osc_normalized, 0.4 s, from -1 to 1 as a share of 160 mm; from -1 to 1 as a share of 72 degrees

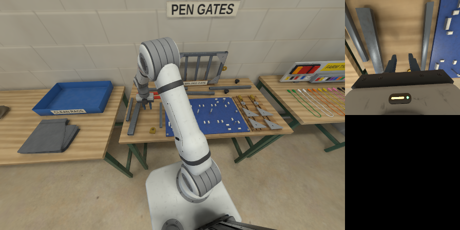R 596 119 89, 0 -1 -100, -25 -97 1, 33. Base. Camera -4 126 708, 60 -20 -78, -31 -95 0

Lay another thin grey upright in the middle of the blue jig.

[0.192, 0.639, -0.013, 0.000, 0.000, 0.000, 0.40, 0.000, 0.000, 0.000]
